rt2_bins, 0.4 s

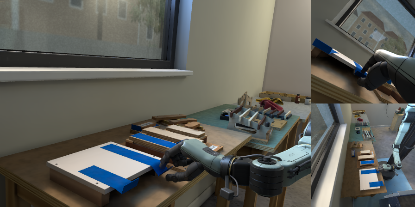R 468 359 -9, 74 -5 -67, 66 -13 74, 5, tips 19 39 149, 21 74 150, 8 52 90, -13 48 79. Base. Camera 162 986 304, 49 -85 -18, -86 -51 8

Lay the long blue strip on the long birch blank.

0 129 128 128 128 128 128 252 128 132 128 128 126 128 128 128 128 128 128 128 128 128 128
